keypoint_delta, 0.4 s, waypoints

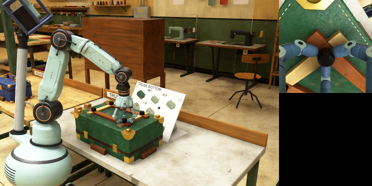R -83 588 1334, -1 100 0, -91 -1 42, 26, tips 0 -22 133, 18 11 133, -18 11 133. Base. Camera 774, 0 31 95, 100 1 0

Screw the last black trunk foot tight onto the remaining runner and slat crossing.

R500501500478500483522500517t500502500i501500500m501500500 B500500500
